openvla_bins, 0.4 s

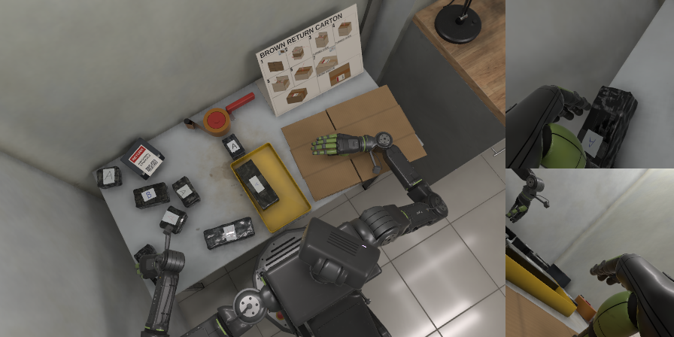R 264 -60 1473, -80 15 59, -60 -6 -80, 96, tips 15 -15 121, 21 106 124, 4 106 125, -13 107 122, -28 104 102. L -336 333 1375, 7 29 96, 100 -9 -5, 90, tips 15 5 125, 21 -99 126, 4 -100 125, -13 -100 122, -28 -100 105. Base. Camera 1482, -6 -28 -96

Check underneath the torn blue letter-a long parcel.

128 128 128 128 128 128 255 130 128 127 128 128 128 128 128 128 128 128 128 128 128 128 124 131 128 127 121 106 240 128 128 128 128 128 128 128 128 128 128 128 128 128 128 128 128 128 128
